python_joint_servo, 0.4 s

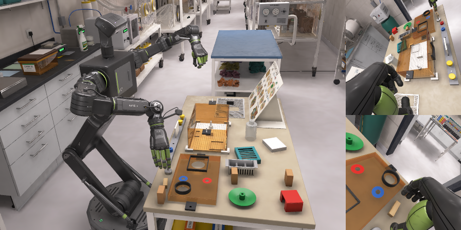R joints 109 60 -123 114 56 -85 121, 478 -363 925, 7 3 -100, 47 -88 1, 63, tips 15 10 125, 21 88 126, 4 88 125, -13 86 122, -27 89 109. L joints 107 79 -81 109 112 -77 -16, 410 311 1112, 0 0 -100, -65 76 0, 12, tips 17 -28 107, 17 -67 108, 6 -43 74, -10 -40 66, -21 -39 60. Torso joints 406. Base. Camera 931 -1363 1665, -34 83 -44, 93 36 -5
right.servo_j([1.901, 1.050, -2.140, 1.984, 0.979, -1.483, 2.120])
right.gripper.move(0.063)
right.move_thumb(0.015, 0.010, 0.125)
right.move_index(0.021, 0.088, 0.126)
right.move_middle(0.004, 0.088, 0.125)
right.move_ring(-0.013, 0.086, 0.122)
right.move_little(-0.027, 0.089, 0.109)
left.servo_j([1.866, 1.382, -1.413, 1.897, 1.963, -1.352, -0.286])
left.gripper.move(0.012)
left.move_thumb(0.017, -0.028, 0.107)
left.move_index(0.017, -0.067, 0.108)
left.move_middle(0.006, -0.043, 0.074)
left.move_ring(-0.010, -0.040, 0.066)
left.move_little(-0.021, -0.039, 0.060)
torso.move(0.406)
base.move(0.000, 0.000, 0.000)

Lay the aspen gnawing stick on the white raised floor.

right.servo_j([1.777, 1.057, -2.158, 1.871, 0.941, -1.432, 2.234])
right.gripper.move(0.062)
right.move_thumb(0.015, 0.008, 0.124)
right.move_index(0.021, 0.086, 0.126)
right.move_middle(0.004, 0.086, 0.125)
left.servo_j([1.863, 1.385, -1.415, 1.901, 1.962, -1.348, -0.286])
left.move_thumb(0.017, -0.027, 0.107)
left.move_index(0.018, -0.067, 0.108)
left.move_ring(-0.010, -0.040, 0.065)
torso.move(0.408)
